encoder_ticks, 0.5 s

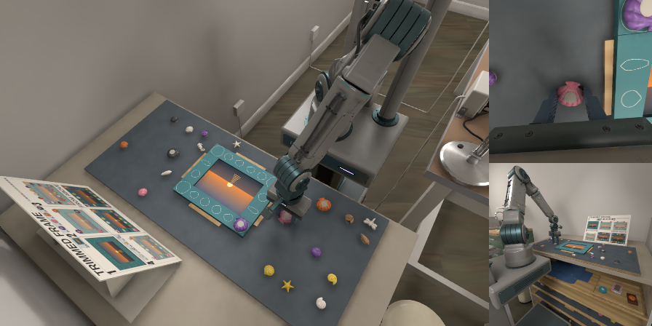R joints -45 27 -42 128 33 35 -20, 441 63 29, 0 1 -100, -3 -100 -1, 40. Torso joints 494. Base. Camera 817 228 864, -45 -37 -82, -59 81 -4
1537,2360,1571,3503,2421,2450,1825,40,494,0,0,2048

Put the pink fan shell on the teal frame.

1451,2275,1451,3522,2334,2509,1938,31,494,0,0,2048
